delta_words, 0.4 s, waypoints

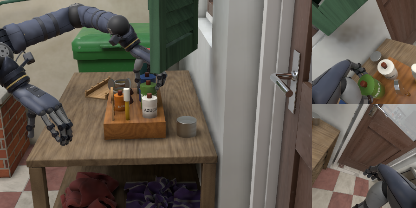R -269 440 975, 0 100 0, 96 0 -28, 87, tips 16 -4 124, 21 97 125, 4 98 125, -12 98 121, -28 98 106. L -29 451 1401, 1 100 0, -97 1 24, 49, tips 14 -12 124, 25 -76 126, 7 -76 125, -10 -43 56, -22 -42 51. Base. Camera 1321, -1 35 94, 100 1 0

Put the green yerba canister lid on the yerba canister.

R right 1 down 1 tipaway 0 open 1t500500500m500501500r500500500l500501500 L down 6 away 1 tipaway 0 close 14t503476496i498511498m499511497r500500500l500500500 B500500500
